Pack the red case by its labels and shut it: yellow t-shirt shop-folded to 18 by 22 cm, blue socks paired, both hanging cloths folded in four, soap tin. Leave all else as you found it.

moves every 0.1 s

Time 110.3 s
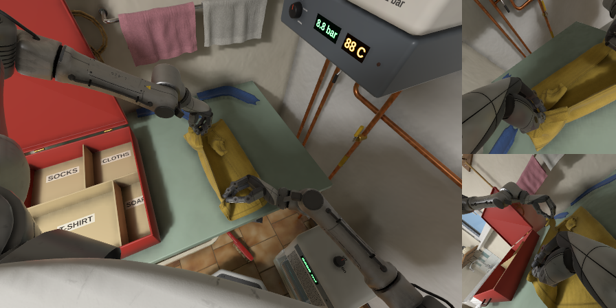C554 R499649315409516463463502593000t518547632i525560635m506558635r489554632e600633235 L472645379480598490414478454000t518452631i525438635m506440634r489442632e396541336 E514554

Rt501515494 Lt500488495m500504499
Rt501515493 Lt500488495
Rt501515493 Lt500488495i498511496
R502501499498500503500t501515494i498487495 L503500500499501501500t500488495
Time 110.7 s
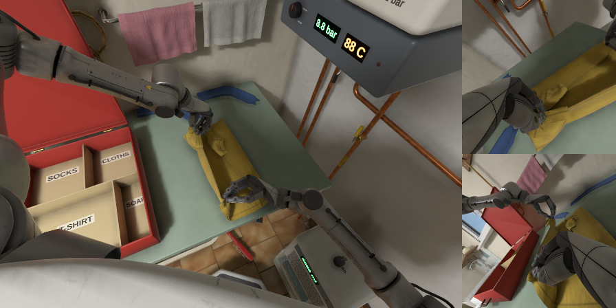C554 R499649315408515463463502593000t518547632i525560635m506558635r489554632e600633235 L472645379480598490414478454000t518452631i525438635m506441634r489443632e396541336 E514554

R506503501496500509500t501515494 L508503502499503502500t501488495
R510504503496500509500t501515494e492501500 L513506504499504503500t501488495
R510504503499500503500t501515494e499497503 L513508504498504503500t501487495
R509504502502500497500t501515493 L512508503498505503500t501487495
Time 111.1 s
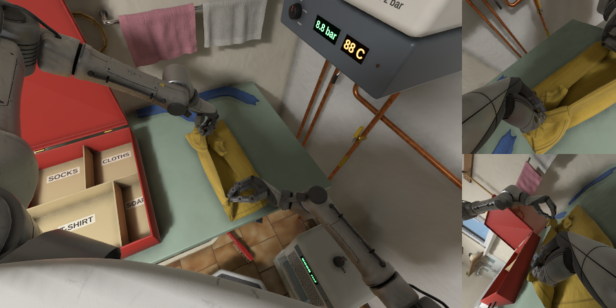C554 R502652316408507463463502593000t518547633i526560635m506558635r489554632e598634234 L476649381476596489412473460000t518451632i525438635m506441634r489443632e403542340 E514554

R508504501503500495500t501515493 L510508502499505504500t501487495i498512496
R507504501503500495500t501516493 L509508502499504504500t501487495m500504498
R506505501503500495500t501516494 L508510502499504503500t501487494r500501500
R505505501502500495500t501516494 L507511501499505503500t501487494m500505498
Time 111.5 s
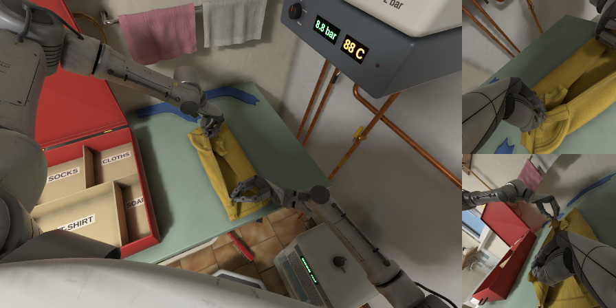C554 R505655317408515463463501593000t518547633i526560635m506558635r489554632e601633235 L479653382470595489411468467000t518451632i525438636m506441634r489444632e411544344 E514554

R504506500502500495500t501516494 L506511501499505504500t501487494i498513495
R503506500503500495500t501516493r500499500 L505511500499504504500t501487494
R502506499503500495500t501516493 L504512499499504503500t501486494
R500505499502500496500t501516493 L502509499500503502500t501486494
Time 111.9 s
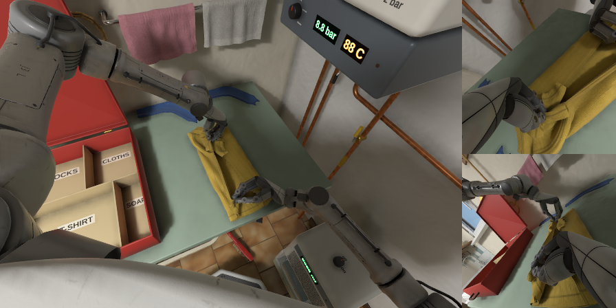C554 R506658317410523464463501593000t518547633i526560636m506558635r489553632e602632236 L481659382465593489411463474000t518452632i525439636m506441634r489444632e417547346 E514554

Rt501516493 Lt501486494
Rt501516493 Lt501486494
Rt501516493 Lt501486494
Rt501516493 Lt501486494
R501499499t501516493 Lt501486494
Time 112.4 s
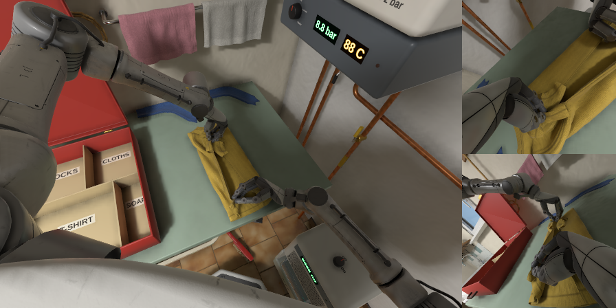C554 R506658318410524464463501593000t518547633i526560636m506558635r489553632e602632236 L481659383464593490411463474000t518452632i525439636m506441634r489444632e418548346 E514554

Rt501516493 Lt501486494
Rt501516493 L499500499t501486494
Rt501516493 Lt501486494
Rt501516493 Lt501486494
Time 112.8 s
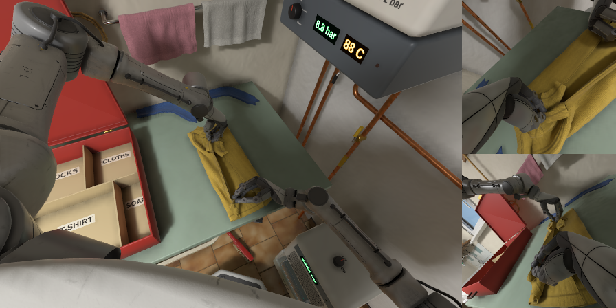C554 R506658318410524464463501593000t518547633i526560636m506558635r489553632e603631236 L481659383464593490411463474000t518452632i525439636m506441634r489444632e418548346 E514554

Rt501516493 Lt501486494
Rt501516493 Lt501486494
Rt501516493 Lt501486494
R498499498t501516493 L504498500t501486494
R497500497t501516493 L507498501t501486494
R496500496t501516493 L509497502500501501500t501486494
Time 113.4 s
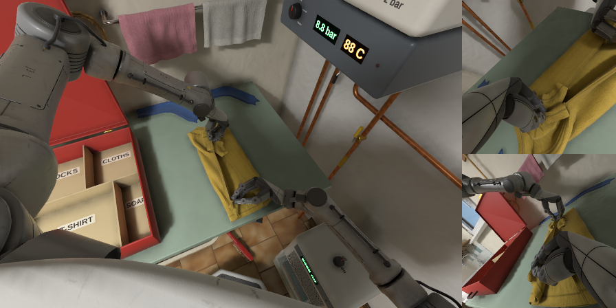C554 R506658317410524464463501593000t518547633i526560636m506558635r489553632e602632236 L483659383464593489411463474000t518452632i525439636m506441634r489444632e419548346 E514554

R496499497t501516493 L510497502t501486494
R496499497t501516493 L510497502500500500500t501486494
R497499497t501516493 L509498502t501486494
R498499497t501516493 Lt501486494
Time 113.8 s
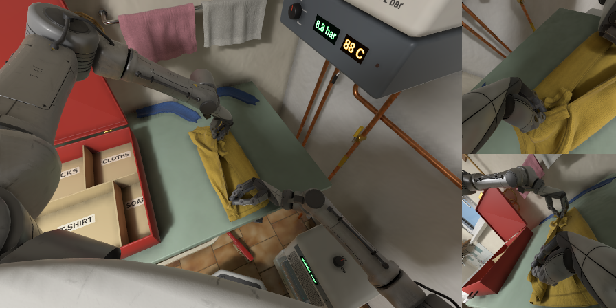C554 R504658316410524464463501593000t518547633i526560636m506558635r489553632e602632235 L487658384464593489411462474000t518452632i525439636m506441634r489444632e422549347 E514554

Rt501516493 L502499500t501486494
Rt501516493 L500499499t501486494
Rt501516493 Lt501486494
R500500499t501516493 Lt501486494
Rt501516493 Lt501486494
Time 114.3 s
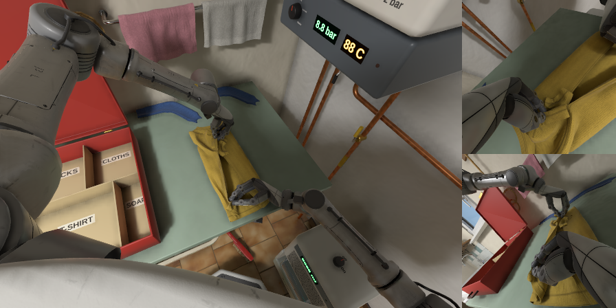C554 R504658316410524464463501593000t518547633i526560636m506558635r489553632e602632235 L487658385464593489411462474000t518452632i525439636m506441634r489444632e423549347 E514554

Rt501516493 Lt501486494
Rt501516493 Lt501486494
Rt501512495i497490496m501497498r500503500 Lt500489496i498510496m500503499r500499500
Rt498497499i499502499m501507500r500508500 Lt499502499i499501498m501496500r500492500
Rt496480501i499516500m501517500r500520501 Lt497516502i500491500m501488501r500489500
Rt496474502i500520500m500515500r500522500 Lt496521502i500488500m500486500r500485500
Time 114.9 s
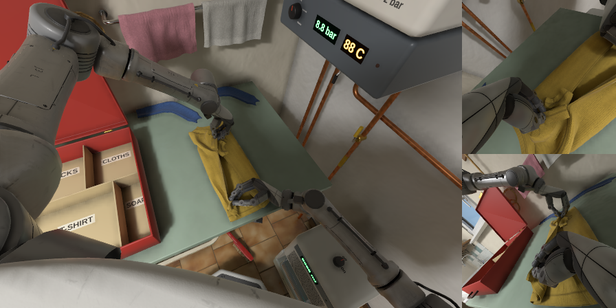C554 R504658316410524464463501593005t517543632i525563635m507565635r489561632e602632235 L487658385464593489411462474001t518455632i525438635m507437635r489438632e423549347 E514554

Rt496476501i500518500m500516500 Lt497519503i500488501m500489501r500488500
Rt498488501m500509501r500510499 Lt498509501i500494500m500495500
Rt499496500i500502500r500506500
hold
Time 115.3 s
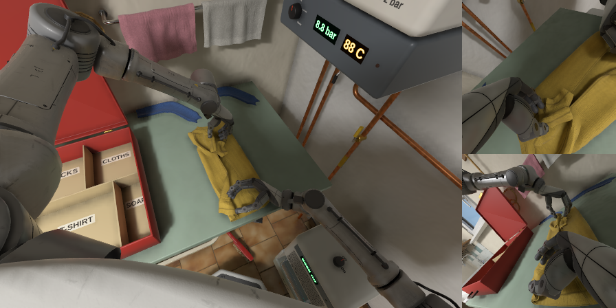C554 R504658316410524464463501593045t514520634i525581635m507580635r489579631e602632235 L487658385464593489411462474030t515472634i525426635m507426635r489426632e423549347 E514554

Rr500502500
hold
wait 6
L503498500
L508497502
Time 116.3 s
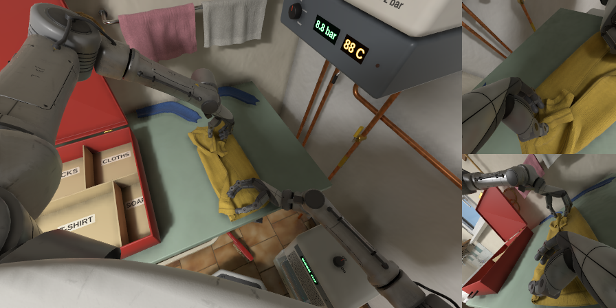C554 R504658316410524464463501593044t514520634i525580635m507581636r489581631e602632235 L488658385464593490411462474030t515473634i525426635m507426635r489426632e423549347 E514554

L512497504e514501503
L513497504e515500503
R508495502501500497500 L513496505
R522487509504500492500 L513496505
